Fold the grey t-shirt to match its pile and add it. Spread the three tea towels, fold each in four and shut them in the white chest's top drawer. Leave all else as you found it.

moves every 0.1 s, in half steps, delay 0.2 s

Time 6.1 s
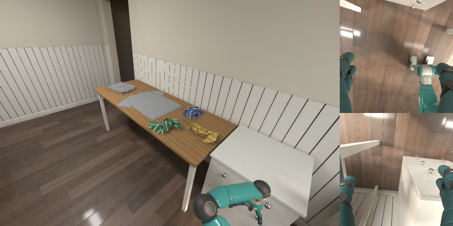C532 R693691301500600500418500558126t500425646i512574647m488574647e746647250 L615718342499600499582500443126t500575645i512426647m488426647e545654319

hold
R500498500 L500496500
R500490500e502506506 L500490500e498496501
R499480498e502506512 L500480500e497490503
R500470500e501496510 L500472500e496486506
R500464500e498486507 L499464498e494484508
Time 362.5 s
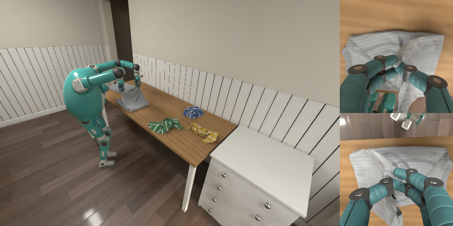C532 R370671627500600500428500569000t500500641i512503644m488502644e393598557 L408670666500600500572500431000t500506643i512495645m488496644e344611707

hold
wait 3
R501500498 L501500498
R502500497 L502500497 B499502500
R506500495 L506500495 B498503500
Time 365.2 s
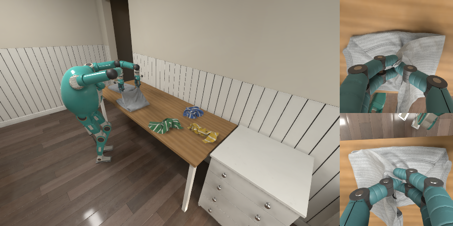C532 R369671628500600500428500569000t500500641i512503644m488502644e377599554 L407670667500600500572500431000t500506643i512495645m488496644e342613704

R522502477 L524500478 B492514500
R521500478 L521500481 B492514500
R520498480 L520500480 B492513500
R519500481 L520500480 B493512500
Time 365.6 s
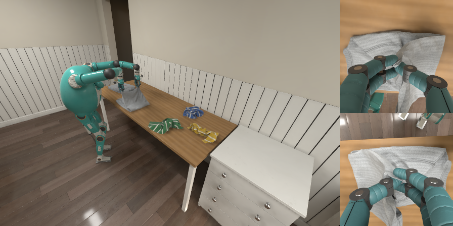C532 R369671628500600500428500569000t500500641i512503644m488502644e372600554 L407670668500600500572500431000t500506643i512495645m488496644e340613701

R519502481 L519500481 B493512500
R519500481 L519500481 B493511500
R516498485 L516500485 B494510500
R514498485 L514500485 B495509500
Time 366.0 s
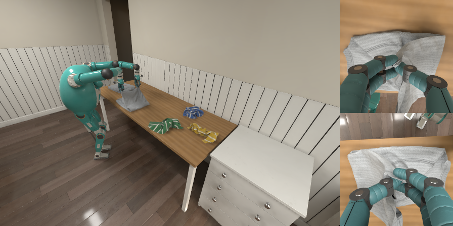C532 R369671628500600500428500569000t500500641i512503644m488502644e368600554 L407670668500600500572500431000t500506643i512495645m488496644e338614698

R514502485 L515500486 B495509500
R514502488 L514502488 B496508500
R510500490 L510500490 B496507500
R509500492 L508500493 B497505501
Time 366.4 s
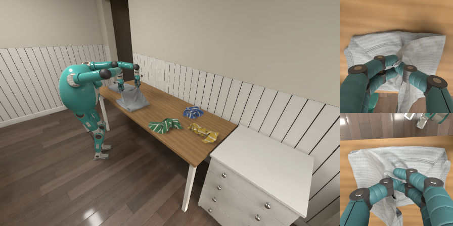C532 R369671628500600500428500569000t500500641i512503644m488502644e365601554 L407670668500600500572500431000t500506643i512495645m488496644e337614694

R506500492 L508500493 B497504500
R506500495 L506500495 B498503500
L504500495
B500501500
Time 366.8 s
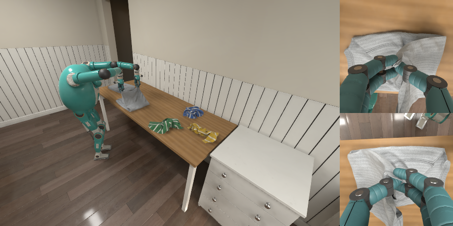C532 R369671629500600500428500569000t500500641i512503644m488502644e363601554 L407670669500600500572500431000t500506643i512495645m488496644e336614692

R501500498
hold
hold
hold
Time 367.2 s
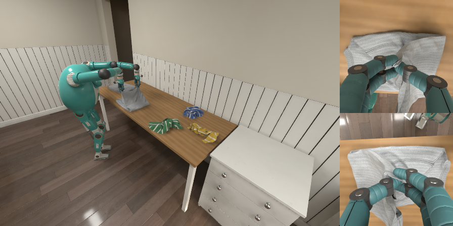C532 R369671629500600500428500569000t500500641i512503644m488502644e363601555 L407670668500600500572500431000t500506643i512495645m488496644e336614692

hold
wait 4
R492502507498500499500 L495502506498500499500
R485506514497500498500 L486506515497500498500
R477510521496500495500 L479510522495500496500
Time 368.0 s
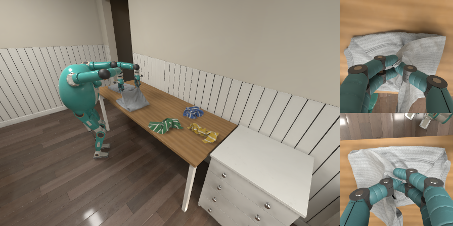C532 R369671629500600500428500569000t500500641i512503644m488502644e363601555 L407670668500600500572500431000t500506643i512495645m488496644e335614693

R474512525495500494500 L474512525495500494500
R471514526495500494500 L473516527495502494500
R470518527495500494500 L473518527494502495500
R470520527495500494500i500481490 L473520527492500494500
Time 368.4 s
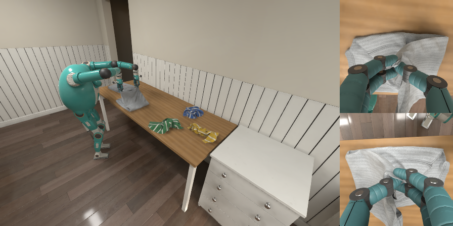C532 R364673633504600496428505569000t500500641i512503644m488502644e364601562 L402673673504600497572495431000t500506643i512495645m488496644e332615709

R473522527495500494500 L473522527492500494500
R474524525495500494500 L474524525494500495500
R473524523492500494500t500520487 L475526524495500494500
R476526522493500492500 L476528522493500492500
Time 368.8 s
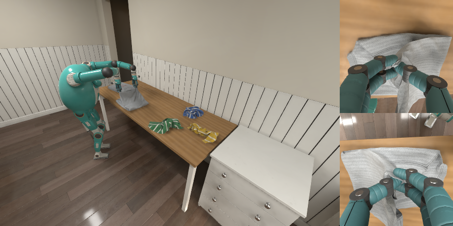C532 R358678639509599492428512569000t500500641i512503644m488502644e364602572 L396678679508599492571488431000t500506643i512495645m488496644e326618722

R476530522493500492500e493504552 L478530523490500493500
R476532522493500492500 L478532523490500493500
R479534522493500492500 L477534521493500492500
R479538519493500492500 L479538519493500492500
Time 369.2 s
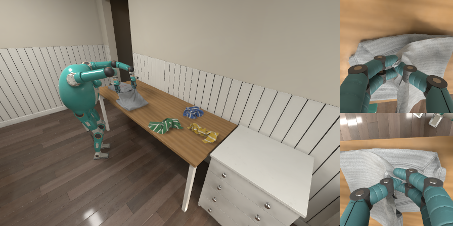C532 R353684643514598487429520568000t500501641i512503645m488502644e363603583 L391684683514598486571480432000t500506643i512495645m488496644e319622732

R481538516493500492500m500482489 L481538519493500492500
R482536517493500492500 L482538517493500492500
R484538515492500491500 L482538514493500492500
R484540515493500492500 L484540515493500492500
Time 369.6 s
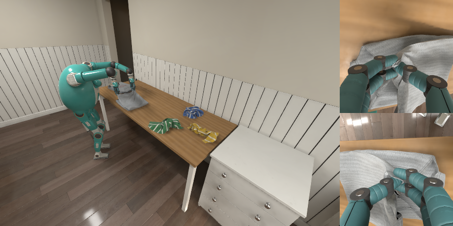C532 R348692647520596482431527567000t500501641i512503645m488502644e361608594 L387692687520596481569473433000t500506643i512495645m488496644e312627740

R485540514493500492500 L485540514493500492500
R486540512493500492500 L484542511493500492500
R487540510493500492500 L486540512493500492500
R491538508494500495500 L488538509493500492500
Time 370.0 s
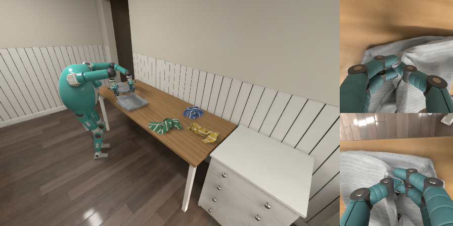C532 R345700650525594476433535565000t500501641i512503645m488502644e358614603 L383700690525594476567465435000t500506643i512495645m488496644e306632744

R492532507495500496500 L492532507495500494500
R494526505496500495500 L494526505495500496500
R496520505498500496500 L496520502497500498500
R499510502e493502512 L499510502
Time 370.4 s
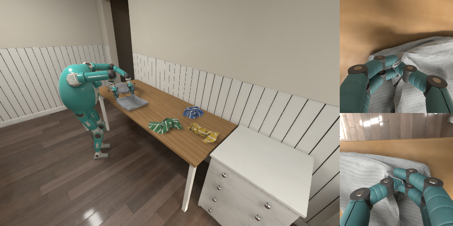C532 R343707652529592472434540564000t500501641i512503645m488502644e355618608 L381707692529591472566460436000t500506643i512494645m488496644e303636746

L500504500
R500500500500500500500 L500500500
hold
hold
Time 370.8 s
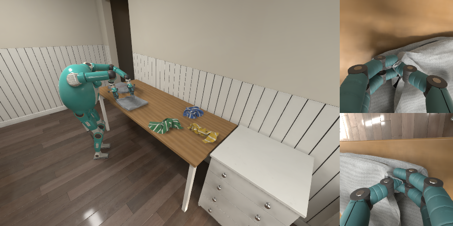C532 R343710652530591471435542563000t500501641i512504645m488502644e354619611 L381710692530591471565458437000t500506643i512494645m488496644e302637747

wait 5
R499500502t500518488i500482490m500484490 L499500502500502500500t500479487i500519490m500517491
R496498505502498501500t500507496i500491496m500493496 L496500502502502501500t500489494i500509495m500507496
R495498506502496504500t500491503i500505501m500507501 L494500505503504502500t500503501i500497500m500496501
R495498506502496504500t500487504i500507502m500509502 L492498507503504502500t500509503i500492502m500491502
R494500505502496504500t500477505i500517502m500519502 L491498506505504504500t500515503i500487501m500485502
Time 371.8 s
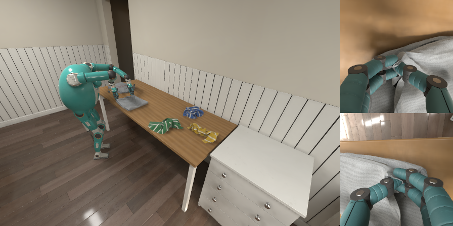C532 R342710653530591472434541563000t500501641i512504645m488502644e354619610 L380710692529591471565459436000t500506643i512494645m488495645e302637747

R492498507505494504500t500482506i500510502m500513503 L491498506504506505500t500510502i500492501m500491501
R494498508505494504500t500485502i500512501m500513501 L492498504504506505500t500511500i500489500m500489500
R495498506502494504500t500496500i500504500m500504500 L495498504505506504500t500503500i500496500m500496500
R496498505502494504500t500492499i500510500m500509500 L496496502505506504500t500508500i500491500m500492500
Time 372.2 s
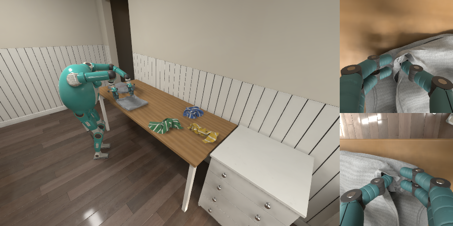C532 R341709655528593475430537561018t500481646i512516647m488517647e355619610 L378710694525593472563462432019t500519646i512483646m488483646e302636747

R498498503504496505500t500499499i500503499m500502499 L497496500503506502500t500504500i500496500m500496500
R499498504504496505500t500494500i500508500m500507500 L497498500503506502500t500507500i500493500m500493500
R499498504504496505500t500497500i500503500m500503500 L497498500505506504500t500503500i500496500m500496500
R499498504t500494500i500506500m500507500 L498496499505506504500t500505500i500495500m500495500
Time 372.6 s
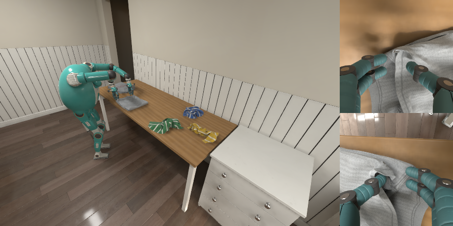C532 R340709656526594478427534559031t500475646i512524647m488523646e355619608 L377709694522594474561466428033t500526645i512476646m488476646e303635747

R499498504503498502500t500497500i500503500m500504500 L498498499503506502500t500504500i500496500m500496500
R499496504504496505500t500495500i500505500m500506500 L498498499503506502500t500505500i500495500m500495500
R500496503504496505500m500503500 L497496500505506504500
R499498502502498504500t500495500i500505500m500505500 L498496499505506504500t500504500i500496500m500496500
